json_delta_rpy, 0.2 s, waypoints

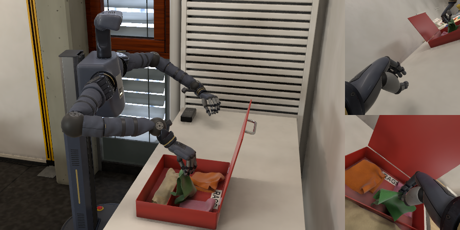R 466 -467 932, 9 -1 -100, 98 -19 9, 0, tips 12 38 124, 18 52 126, 4 52 126, -13 47 122, -28 49 110. L 585 231 907, 26 -54 -81, -50 64 -58, 19, tips 15 -30 124, 21 -63 126, 4 -63 125, -13 -64 122, -28 -66 109. Base. Camera 482 -1881 1747, -5 92 -38, 100 6 0

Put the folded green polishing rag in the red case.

{"right": {"position": {"x": 4.5, "y": -0.6, "z": -4.9}, "thumb": {"thumb_x": 5.4, "thumb_y": 26.2, "thumb_z": -11.4}, "index": {"index_x": 2.4, "index_y": -16.2, "index_z": -7.2}, "middle": {"middle_x": 0.6, "middle_y": -7.2, "middle_z": -3.5}, "ring": {"ring_x": 0.0, "ring_y": -0.2, "ring_z": -0.1}, "little": {"little_x": 0.1, "little_y": 0.0, "little_z": 0.0}}, "left": {"thumb": {"thumb_x": -0.1, "thumb_y": 0.5, "thumb_z": -0.1}, "index": {"index_x": 0.0, "index_y": 0.1, "index_z": 0.0}, "middle": {"middle_x": 0.0, "middle_y": 0.1, "middle_z": 0.0}, "ring": {"ring_x": 0.0, "ring_y": 0.6, "ring_z": -0.5}, "little": {"little_x": 0.0, "little_y": 0.1, "little_z": 0.0}}}
